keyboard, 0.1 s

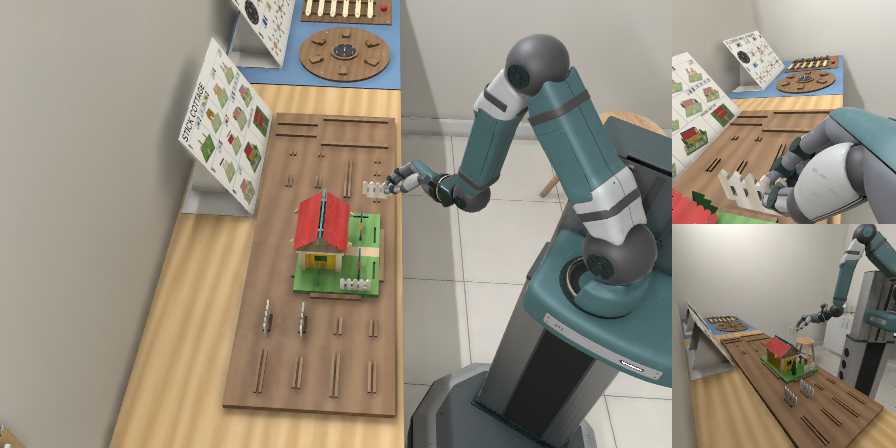R 134 1070 1022, -77 63 9, 11 0 99, 0, tips 15 39 124, 22 53 125, 4 53 125. Base. Camera 1258, 1 76 65, 100 -1 0

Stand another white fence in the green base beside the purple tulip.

> a8 f19 w9
